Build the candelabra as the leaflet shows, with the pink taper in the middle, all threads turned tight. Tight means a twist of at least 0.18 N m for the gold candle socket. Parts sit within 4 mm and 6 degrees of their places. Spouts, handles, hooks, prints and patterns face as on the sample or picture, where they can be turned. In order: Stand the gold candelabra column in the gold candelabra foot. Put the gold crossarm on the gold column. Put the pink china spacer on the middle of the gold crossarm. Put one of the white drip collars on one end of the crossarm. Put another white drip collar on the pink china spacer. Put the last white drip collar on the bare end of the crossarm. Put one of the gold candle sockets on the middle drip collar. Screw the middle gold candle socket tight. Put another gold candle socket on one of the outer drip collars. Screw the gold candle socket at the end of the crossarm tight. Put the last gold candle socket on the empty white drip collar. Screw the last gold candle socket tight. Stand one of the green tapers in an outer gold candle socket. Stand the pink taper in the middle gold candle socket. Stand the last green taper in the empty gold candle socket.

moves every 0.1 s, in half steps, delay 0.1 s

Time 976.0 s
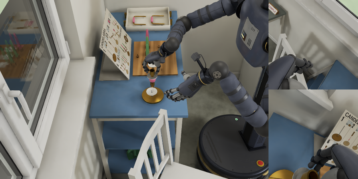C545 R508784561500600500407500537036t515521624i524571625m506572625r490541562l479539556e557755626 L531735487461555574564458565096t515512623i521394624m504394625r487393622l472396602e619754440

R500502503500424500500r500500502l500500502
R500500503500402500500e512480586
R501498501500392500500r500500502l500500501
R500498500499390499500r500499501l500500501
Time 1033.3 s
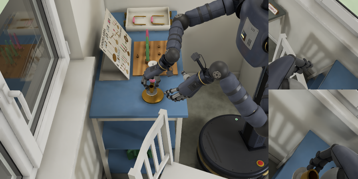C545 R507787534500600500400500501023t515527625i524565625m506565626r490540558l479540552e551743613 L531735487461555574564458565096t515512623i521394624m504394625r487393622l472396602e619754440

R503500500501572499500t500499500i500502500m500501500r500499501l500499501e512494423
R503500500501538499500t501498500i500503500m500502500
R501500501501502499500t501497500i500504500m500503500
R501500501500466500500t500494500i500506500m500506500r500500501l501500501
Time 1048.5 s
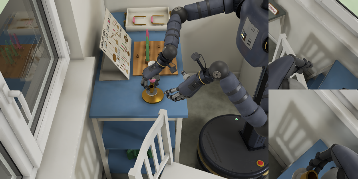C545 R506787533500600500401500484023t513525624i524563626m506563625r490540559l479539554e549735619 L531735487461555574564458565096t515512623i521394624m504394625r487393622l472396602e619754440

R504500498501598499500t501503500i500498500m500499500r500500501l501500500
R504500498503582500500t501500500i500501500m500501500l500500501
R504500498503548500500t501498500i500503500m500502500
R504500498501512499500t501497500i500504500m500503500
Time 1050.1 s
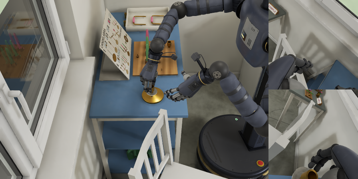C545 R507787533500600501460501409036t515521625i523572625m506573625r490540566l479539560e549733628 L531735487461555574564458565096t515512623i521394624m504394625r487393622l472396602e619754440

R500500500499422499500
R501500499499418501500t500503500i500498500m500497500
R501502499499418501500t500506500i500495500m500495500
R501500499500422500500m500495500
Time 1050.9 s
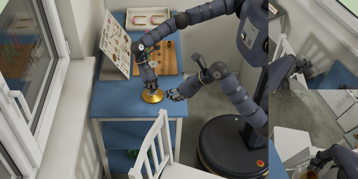C545 R507787533500600500545500411026t515524625i524565626m506564626r490540566l479539560e550735606 L531735486461554574564458565096t515512623i521394624m504394625r487393622l472396602e619754440

R499500504501570501500i500501500m500494500
R499500504499578501500t501506499i500497499m500498499
R499500501499582501500t501510498i499494498m500496497r500500498l500500498
R499500501500580500500t501513497i499493498m500494496r500500497l500500497e499476547
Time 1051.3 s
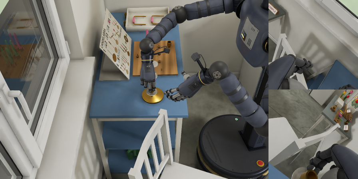C545 R507787533500600501495501400024t515524624i524564625m506563626r490540566l479539560e549735621 L531735487461554574564458565096t515512623i521394624m504394625r487393622l472396602e619754440

R501500501500578500500l501500497e500488530
R501500501499578501500t502512498r500500497l501500497e504512514
R500498500499580501500m499493497r500500497
R500498500500584500500t503511498l500500498
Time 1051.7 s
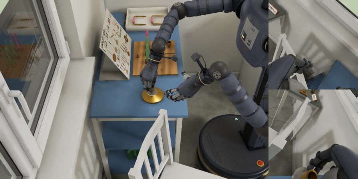C545 R506787533500600501440500420023t514526624i524564625m507564625r491540562l479539556e549734628 L531735487461555574564458565096t515512623i521394624m504394625r487393622l472396602e619754440

R501500499500592500500r500500497l500500498
R501500499500602500500
R501500499500608500500r500501497l500501498
R501500499500610500500t503510498e506506406
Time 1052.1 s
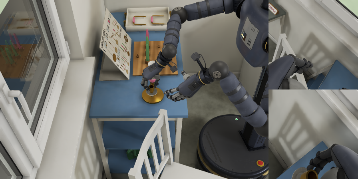C545 R506787534501600500402501478023t514526624i524564625m506563625r491540559l479539554e549736620 L531735487461555574564458565096t515512623i521394624m504394625r487393622l472396602e619754440

R503498497500602500500t501505499i500498499m500497499r499500500
R503498497501588501500t500499500i500501500m500501500r500499501l500499501
R503500497501558499500t500498500i500502500m500502500
R503500497501526499500t501497500i500503500m500503500
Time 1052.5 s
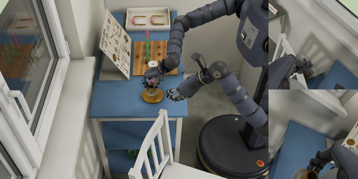C545 R506787533500600499411500546026t513524624i524565625m506565626r490540558l479539553e551738602 L531735487461555574564458565096t515512623i521394624m504394625r487393622l472396602e619754440

Rt501496500i500504500m500503499
Rt501497500i500506500m500506499r500500502l500500502
Rt501499500m500506499
Rm500503500r499501504l500501504
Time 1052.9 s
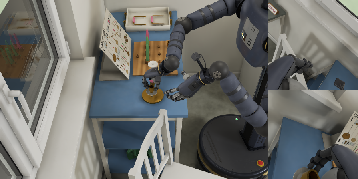C545 R507787533500600500414500551035t515521624i524570625m506571625r491540560l478539554e552738598 L531735487461555574564458565096t515512623i521394624m504394625r487393622l472396602e619754440

R500500500500492500500r499501504l500500503
R499500501500468500500l501500504
R500500503500440500500r500500502l500500502e485492562
R500500503500414500500r500500502l500500501
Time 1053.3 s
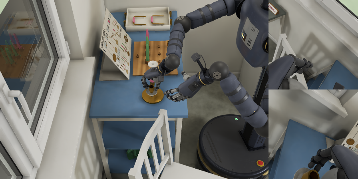C545 R506787533500600500407500536036t515521624i524572625m506573625r490541564l479539559e551738601 L531735486461554574564458565096t515512623i521394624m504394625r487393622l472396602e619754440

R500498503500398500500
R501498501500392500500e494488591
R500498500499394499500
R500500500499402499500e498478557
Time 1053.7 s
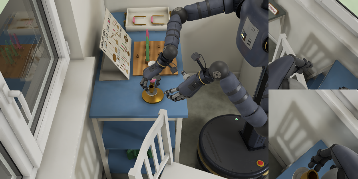C545 R507787533500600501407501463036t515521624i524572625m506573625r490540566l478539559e549736619 L531735487461554574564458565096t515512623i521394624m504394625r487393622l472396602e619754440

R499500499497410500500
R497498500497418500500
R499498501499422499500
R499500501500424500500
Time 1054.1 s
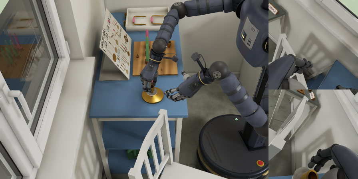C545 R507787533500600501449501414036t515521624i524572625m506573625r490540566l478539559e549733628 L531735487461555574564458565096t515512623i521394624m504394625r487393622l472396602e619754440

R499500499499424501500
R501500499500420500500
R501500499500418500500t500504500i500496500m500496500
R501500499500420500500t500505500
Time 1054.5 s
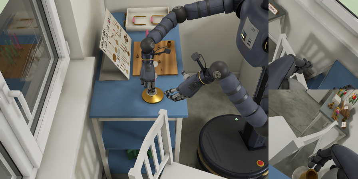C545 R507787533500600501505501400036t515521624i524572625m506572625r490540566l478539559e549736622 L531735487461555574564458565096t515512623i521394624m504394625r487393622l472396602e619754440

R500500500500426500500i500496500m501495500
R501498499499452501500t500504500i500495500m501495500
R501498499499488501500t500498500m500495500
R499500501501524501500i500495500m500495500e498500536
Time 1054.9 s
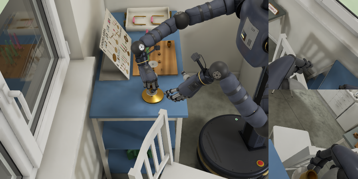C545 R507787533500600500546500411027t516524625i524566625m507566625r490540566l478539559e549735606 L531735486461554574564458565096t515512623i521394624m504394625r487393622l472396602e619754440

R497500503501552501500i500495500m500495500
R499500504500572500500i499500500m500498500
R499500504500582500500t500505499i499498499
R497500503500582500500t500510498i499496498m499497498r500500498l501500498e500482564
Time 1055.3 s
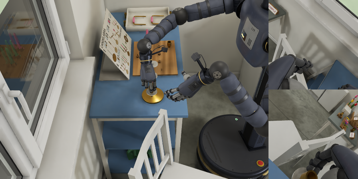C545 R507787533500600501507501400026t515523624i524564626m507564626r490540566l478539559e549736618 L532735487461554574564458565096t515512623i521394624m504394625r487393622l472396602e619754440

R499500501499580501500t501513497i499494498m499494497r500500497
R500500500499578501500t501511498l501501497e503500527
R500500500497578500500r500500497e505520510
R499500501499582499500i499494499r500500497l501501498
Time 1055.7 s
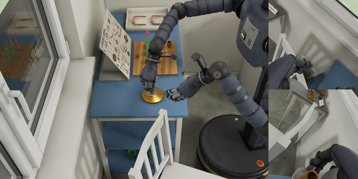C545 R507787533500600501450501413023t514525624i524563625m506564625r490540563l479540557e549734627 L531735487461554574564458565096t515512623i521394624m504394625r487393622l472396602e619754440

R500500500500584500500l500500498
R500500500500594500500r500500497l500500498
R500500500500604500500t502509498l500500498
R501500499500610500500t502510498i499494498r500501497l500501498
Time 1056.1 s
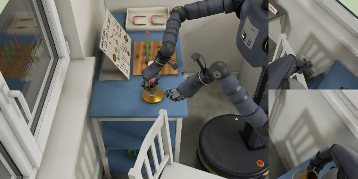C545 R506787533500600500411501454023t514526624i524563626m506564625r490540560l479540554e549736623 L531735487461555574564458565096t515512623i521394624m504394625r487393622l472396602e619754440

R501500499500610500500t502508498i499495498m500495498e507504405
R501500499501598499500t501503499i500498499m500498499r500500501l501500500
R501498499503582500500t500499500i500501500m500501500l500499501
R504498498503552500500t501498500i500503500m500502500
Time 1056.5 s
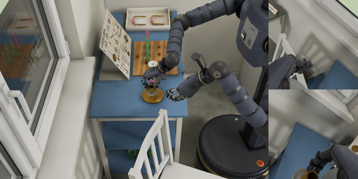C545 R506787533500600500407501537024t513524624i524563625m506564625r490541558l479541553e551738605 L531735487461555574564458565096t515512623i521394624m504394625r487393622l472396602e619754440

Rt501497500i500504500m500503500
Rt501496500i500504500m500503499
R501500501500500500500t501498500i500507500m500505499r500500502l500500502
Rt501500500i500505500r500500504l500500503
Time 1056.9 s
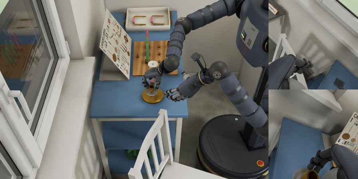C545 R507787533500600500414500551032t514521624i524568625m506569625r490540559l478540554e552739598 L531735487461555574564458565096t515512623i521394624m504394625r487393622l472396602e619754440

R500502500500498500500r500500504l500500503
R500502500500476500500r500500504l500500503
R499500501500452500500r500500502
R500498503500450500500r500500502
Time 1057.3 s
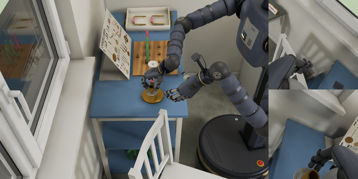C545 R507787533500600500408500540036t515522624i524572625m506572625r490540564l478540557e552739600 L531735486461554574564458565096t515512623i521394624m504394625r487393622l472396602e619754440

R500498503499458499500t500502500i500497500m500497500l501499502e491492543
R500500500499448499500t500504500i500496500m500496500
R500500500500436500500i500496500m500496500
R500500500500454500500i500495500m501496500
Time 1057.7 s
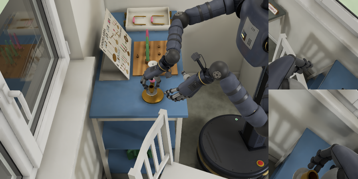C545 R506787533500600500400500502030t515524624i524569625m506569625r490540566l479539560e550738610 L531735487461554574564458565096t515512623i521394624m504394625r487393622l472396602e619754440

R500498503500482500500t500498500i500496500m501496500
R500498500i500495500m500496500
Ri500498500m500496500
Rt500502500m500499500
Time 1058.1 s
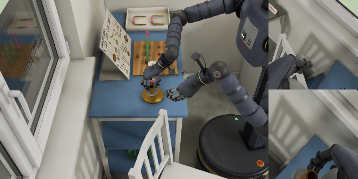C545 R506787533500600501401500487027t515523624i524565625m506565625r490540566l479539560e549738616 L531735487461555574564458565096t515512623i521394624m504394625r487393622l472396602e619754440

Rt501514497i499494498m500495498r500500498l500500498
R501500501499514499500t502524493i498489496m499490495r500500497l501500497
R501500501500532500500t501519495i498491497m499491496
R500500500500546500500t502519495i498490497m499489496r500500497l501501497e502498459
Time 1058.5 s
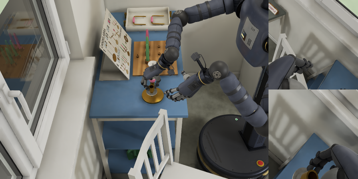C545 R506787533501600500400501494022t515526623i524563625m506564625r490540564l479539557e550738615 L531735487461555574564458565096t515512623i521394624m504394625r487393622l472396602e619754440

R500500500500552500500t503522494i498488497m500488496r500500497
R501500501500554500500t505525492i498487496m500487495l500500498
R501500501500554500500t506527491i498487495m500485494r500500497l500500498
R501500501500550500500l500500498
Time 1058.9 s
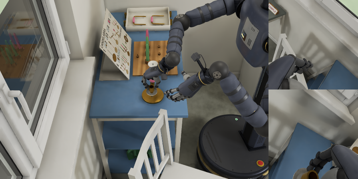C545 R506787533500600500405501532022t513527624i523562625m507565625r490540561l479540555e551738605 L531735487461555574564458565096t515512623i521394624m504394625r487393622l472396602e619754440

R503500500500542500500r500501497l500501498
R503500500503526500500l500501498
hold
R503500503500502500500t509527491i498488496m498484493r499501499l500501499
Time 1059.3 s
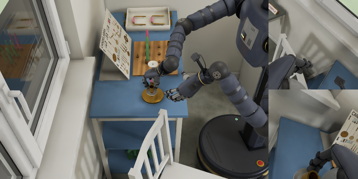C545 R506787533500600500417500555022t511527623i524562625m507565625r491541557l479541552e553739596 L531735486461555574564458565096t515512623i521394624m504394625r487393622l472396602e619754440

hold
R501498501
Rt510527491r500501499
hold
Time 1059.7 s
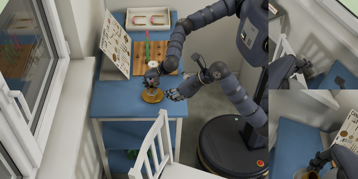C545 R506787533500600500417500555022t512527624i524562625m506565625r490542557l478541551e553739596 L531735487461555574564458565096t515512623i521394624m504394625r487393622l472396602e619754440

hold
hold
Rt510527490r500501499
hold
hold
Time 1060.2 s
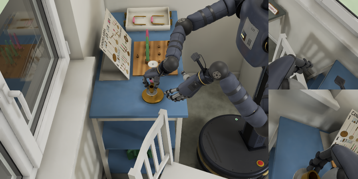C545 R506787533500600500416500555022t512527624i524562625m506565625r490543556l478541551e553739596 L531735487461555574564458565096t515512623i521394624m504394625r487393622l472396602e619754440

hold
R501500501500496500500t505514497i499493498m499492497
R501500501500490500500t499500500i500499500m500499500
Rt500498500i500501500m500501500
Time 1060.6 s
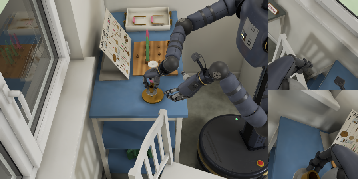C545 R506787533500600500416500554022t513527624i524562625m506565625r490543556l478541551e553739597 L531735487461555574564458565096t515512623i521394624m504394625r487393622l472396602e619754440

Rt500498500i500503500m500503500
Rt500497500i500504500m500504500
R501500501500500500500t501493500i500509500m500508500r500499502l500499502
R501500501t501495500i499509500r500496503l500499504
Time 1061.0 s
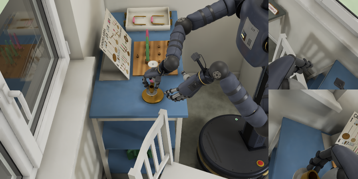C545 R506787533500600500414500551028t513524624i525566625m506568626r490543556l478541551e552739597 L531735487461555574564458565096t515512623i521394624m504394625r487393622l472396602e619754440

Rt502497500r500498506l500499503
R500500500500496500500t501502500i499500500m500499499r500499504l501499505
R500500500500472500500r500500503l501499504
R500498500500450500500m500498500r500500502l501499504
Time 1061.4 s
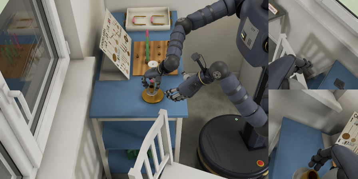C545 R507787533500600500413500550040t514519624i524574625m506574625r490540561l478540555e552739598 L531735487461555574564458565096t515512623i521394624m504394625r487393622l472396602e619754440

R499498501500452500500r500500502l500500502
R499500501500458500500t500503500i500496500m500497500r500500504
R500500500499446499500t500504500i500495500m500495500l500500501e492492552
R501500499499436499500i500495500m500495500
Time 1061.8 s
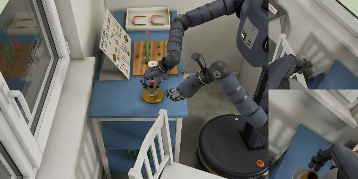C545 R506787533500600501402500518035t515522624i523571625m506572625r490540564l478539559e551739607 L531735487461555574564458565096t515512623i521394624m504394625r487393622l472396602e619754440

R501498501499456501500t500503500i500495500m500495500
Rt500498500i500495500m500495500
Ri500495500m500495500
Ri500500499m500498500
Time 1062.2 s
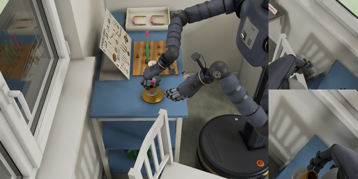C545 R507787533500600500401500487026t515524624i524565626m506566625r490540566l478539560e550738616 L531735487461555574564458565096t515512623i521394624m504394625r487393622l472396602e619754440

Rt501511498i499495498m500496498r500500499l500500499
R501500501500502500500t502523495i499490497m500491496r500500497l501500497
R501500501500516500500t503530490i498485495m499487493
R500500500500534500500m499487494r500500497l501501497
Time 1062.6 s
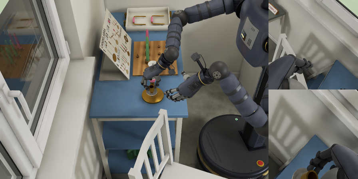C545 R506787533500600500401500487024t515525624i523564625m506564625r490540566l478539559e550738616 L531735487461555574564458565096t515512623i521394624m504394625r487393622l472396602e619754440

R500500500500546500500i497484495m499485494r500500497l501500497
R500500500500552500500r500500497l500500498e504498450
R500500503501556499500t508527490r500500497l500500498
R502500504501556499500
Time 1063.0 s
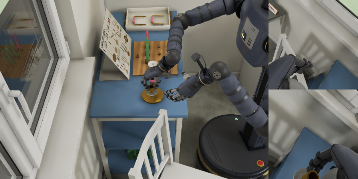C545 R506787533500600500402500518021t509527623i524561625m506565625r490540561l479539555e550739608 L531735486461554574564458565096t515512623i521394624m504394625r487393622l472396602e619754440

R503500503500550500500t512528490i498487495m499483493r500501497l500501498
R503500503500542500500
R503500503500526500500t514528490l500501498
Rt515528490r499501498
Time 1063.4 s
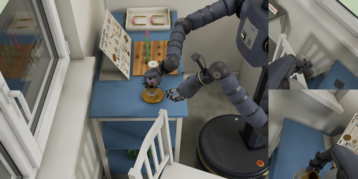C545 R506787533500600500414500552020t508528623i525561625m506565625r491541558l479540553e553740597 L531735486461555574564458565096t515512623i521394624m504394625r487393622l472396602e619754440

hold
Rt517528490i496487495r500501499l500501499
R503500503501500499500t513522494i497490497m500487495
R503500503501496499500t504507499i499496499m500495499
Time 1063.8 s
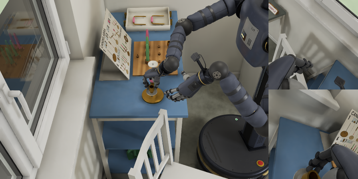C545 R506787533500600500416500555020t508528623i525561625m506565625r490541556l478541551e553740596 L531735487461555574564458565096t515512623i521394624m504394625r487393622l472396602e619754440

R503500503500492497500t499499500i500501500m500501500l500499501
R501500501499492499500t500498500i500502500m500502500r500499500
Rt500497500i500503500m500503500
R501500501t500496500i500503500m500504500
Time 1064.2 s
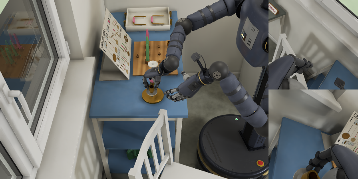C545 R506787533500600500414500551024t507526623i525563625m506567626r490541556l478541552e553740598 L531735487461554574564458565096t515512623i521394624m504394625r487393622l472396602e619754440

Rt503493500i500511499m500508499r500499502l501499503
Rt505495500i500512499m500506499r500499506
Rt506497501i499508500r500500505
Ri499502501r500500503l501498503
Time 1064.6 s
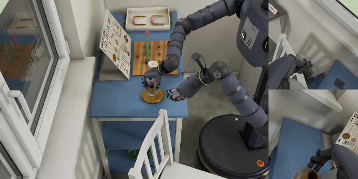C545 R507787533500600500414500551039t510519623i525573625m506574625r491540559l478540554e553740598 L531735487461555574564458565096t515512623i521394624m504394625r487393622l472396602e619754440

Rt503500501i499499501r499501504e507520495
Rl500499502e518546489
Rl500500502e523554486
Rr500500502e527552481
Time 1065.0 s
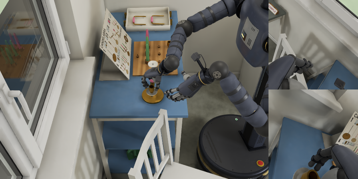C545 R506787533501600500414501551041t515519625i524575626m506575625r490540564l479538557e554745597 L531735487461555574564458565096t515512623i521394624m504394625r487393622l472396602e619754440

Re530550478
Rl500501501e532548475
Re535544472
Re538540469
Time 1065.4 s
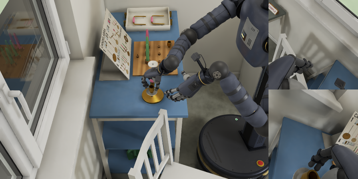C545 R506787533501600500414501551041t515519625i524575626m506575625r490540566l479538559e561755593 L531735487461555574564458565096t515512623i521394624m504394625r487393622l472396602e619754440

Re540536466
Re538530467
hold
hold
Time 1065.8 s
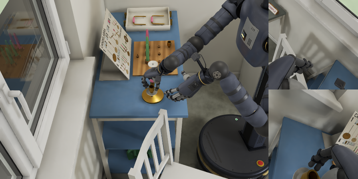C545 R506787533501600499414501551041t515519625i524575626m506575625r490540566l479539559e569763586 L531735487461555574564458565096t515512623i521394624m504394625r487393622l472396602e619754440

hold
R500480500
R502460504e478478507
R507448519500494500500e465476536
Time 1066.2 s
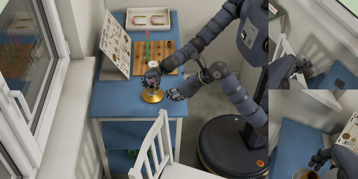C545 R506785533500600500414501551041t515519625i524575626m506575625r490540566l479539559e569763585 L531735487461555574564458565096t515512623i521394624m504394625r487393622l472396602e619754440

R510448541500488500500e461482559
R512464553500488500500e454478585
R514486563500490500500e451468604
R515498567501490499500e465474603
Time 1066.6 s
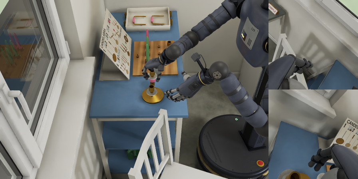C545 R508775540499600500411500545041t515519625i524575626m506575625r490540566l479539559e561758597 L531735487461554574564458565096t515512623i521394624m504394625r487393622l472396602e619754440

R519498578500488497500e482486605
R525498592500486497500e498502611
R527498602500484500500
R526498603500484500500
